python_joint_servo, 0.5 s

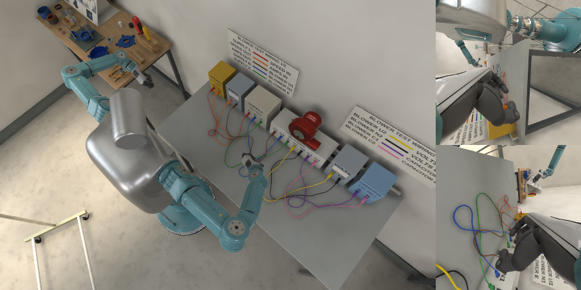R joints 34 100 -55 121 139 -22 -123, 400 -355 135, 64 0 -77, 0 100 -1, 22, tips 17 21 107, 17 73 107, 6 43 74. L joints 47 95 -63 96 149 -64 -152, 380 424 140, 58 -27 -77, 42 91 0, 13, tips 17 -27 107, 17 -67 108, 6 -44 74. Torso joints 352. Base. Camera 22 -631 1358, 23 35 -91, 68 -72 -11
right.servo_j([0.589, 1.747, -0.968, 2.120, 2.429, -0.391, -2.148])
right.gripper.move(0.022)
right.move_thumb(0.017, 0.021, 0.107)
right.move_index(0.017, 0.073, 0.107)
right.move_middle(0.006, 0.043, 0.074)
left.servo_j([0.821, 1.661, -1.104, 1.672, 2.601, -1.118, -2.657])
left.gripper.move(0.013)
left.move_thumb(0.017, -0.027, 0.107)
left.move_index(0.017, -0.067, 0.108)
left.move_middle(0.006, -0.044, 0.074)
torso.move(0.352)
base.move(0.000, 0.000, 0.000)

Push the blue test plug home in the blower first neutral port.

right.servo_j([0.594, 1.778, -0.988, 2.137, 2.505, -0.392, -2.224])
right.move_index(0.017, 0.073, 0.108)
left.servo_j([0.821, 1.662, -1.103, 1.673, 2.600, -1.119, -2.655])
left.move_index(0.017, -0.066, 0.108)
